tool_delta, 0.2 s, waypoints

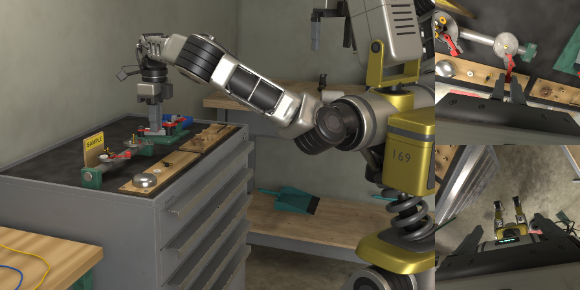R 308 154 1412, 0 100 0, 82 0 57, 110. L -159 357 1308, 0 100 0, 31 0 95, 13. Base. Camera 453, 0 30 95, 100 -1 0

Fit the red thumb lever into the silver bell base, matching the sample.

R500500500 L504502500500500481487
